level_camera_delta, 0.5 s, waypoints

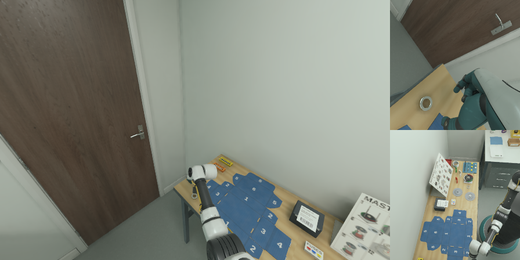R -1 667 562, 15 97 21, -83 1 55, 34, tips 15 12 124, 15 79 125, 6 43 74, -10 40 66, -21 39 60. Base. Head -12 27. Camera 1592, 0 46 89, 100 0 0

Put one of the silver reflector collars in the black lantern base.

R500565500501497501499t500502500i500501500m500500501r500500500l500500501 B500500500
